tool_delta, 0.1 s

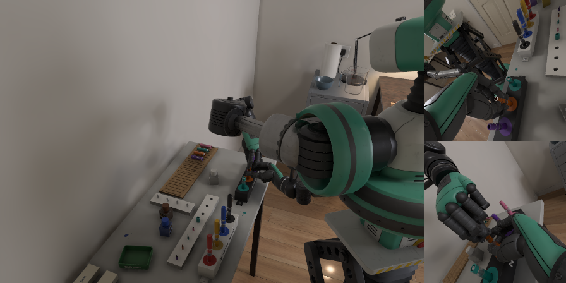R 143 766 988, -95 21 22, 23 -1 97, 7, tips 16 36 124, 25 58 124, 5 58 124, -11 43 56, -22 42 51. L 141 730 994, 1 100 -1, -37 1 93, 0, tips 13 -41 123, 25 -58 125, 6 -51 124, -10 -43 56, -22 -42 51. Base. Camera 840, 0 54 84, 100 0 0

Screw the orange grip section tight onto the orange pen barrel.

R499500500500500500493t500504499i500499500m500498500r500500500l500500500 L500500499t500498500i499501500m500501500r500501500l500500500 B500500500
